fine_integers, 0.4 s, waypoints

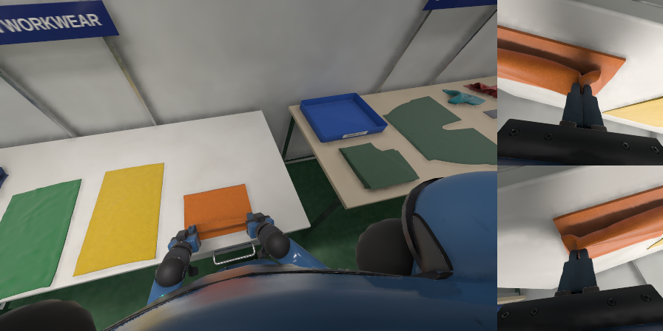R 336 -73 876, 68 22 -70, -11 97 20, 2. L 333 166 873, 69 -9 -71, 2 99 -11, 4. Base. Head -12 55. Camera 100 -15 1597, 56 -12 -82, -21 -98 0
33588,-7339,87584,-303,23707,2918,247,33324,16584,87341,-242,23704,-1372,439,0,0,0,-2109,9606

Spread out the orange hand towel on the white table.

37792,-7367,93600,-353,23862,1979,0,37552,16849,93254,-311,23854,-816,0,-1,10,1,-2114,9605
